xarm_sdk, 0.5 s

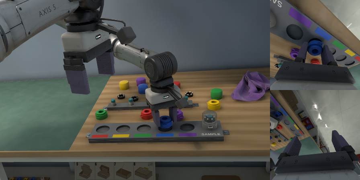R 446 50 293, 0 0 -100, 0 -100 0, 94. L 498 309 52, 0 0 -100, -77 -64 0, 43. Base. Camera 772 -411 500, -41 82 -41, 91 40 -11
right.set_servo_cartesian([446.4, 49.8, 292.5, -180.0, 0.0, 0.0])
right.set_gripper_position(850)
left.set_servo_cartesian([498.3, 308.7, 51.6, -180.0, 0.1, -50.0])
left.set_gripper_position(387)
base.move(0.0, 0.0, 0.0)

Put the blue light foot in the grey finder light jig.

right.set_servo_cartesian([446.1, 49.6, 292.5, -180.0, 0.0, 0.0])
left.set_servo_cartesian([496.8, 308.6, 33.0, -180.0, 0.1, -50.0])
left.set_gripper_position(353)
